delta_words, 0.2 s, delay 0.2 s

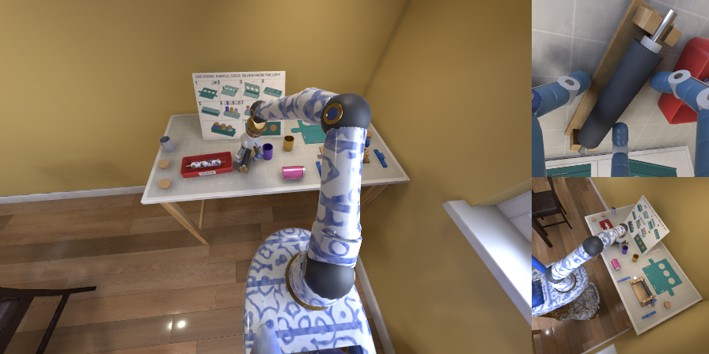R -93 614 554, -29 95 5, -94 -30 16, 64, tips 0 -40 147, 35 20 146, -35 20 146. Base. Camera 644, 0 82 58, 100 0 0

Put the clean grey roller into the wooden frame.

R right 0 close 25t500514500i489493500m511493500 B500500500
